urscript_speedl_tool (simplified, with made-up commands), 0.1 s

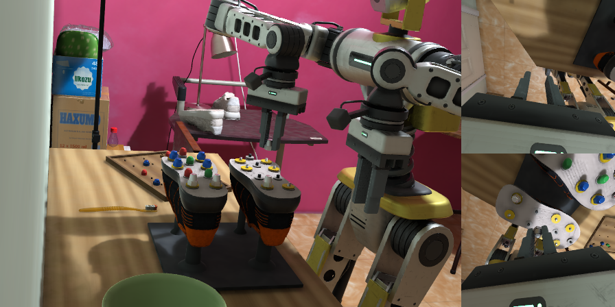R 118 307 1146, 0 100 1, -88 -1 48, 16. L 249 303 849, 0 100 0, -26 0 97, 30. Base. Camera 1350, 3 28 96, 99 -12 0

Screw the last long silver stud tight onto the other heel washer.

right: speedl(in_tool([0.122, -0.178, 0.028, 0.00, 0.01, -1.17]), a=5)
right: rq_move(231)
left: speedl(in_tool([0.000, 0.000, 0.000, 0.00, 0.00, 0.00]), a=5)
left: rq_move(184)
set_base([0.000, 0.000, 0.00])
